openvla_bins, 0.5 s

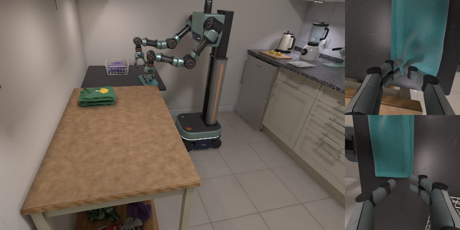R -296 -449 1900, 7 88 47, -93 23 -29, 28, tips 0 -23 146, 12 22 147, -12 22 147. L -210 -292 1740, -17 73 66, 93 -9 35, 0, tips 0 9 147, 12 -8 148, -12 -9 148. Base. Camera 632, 5 -86 -50

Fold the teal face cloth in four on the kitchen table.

128 128 128 128 128 128 57 128 128 128 128 128 128 128 128 128 124 132 124 128 121 114 0 128 128 128 128 128 128 128 128 128 128 128 128
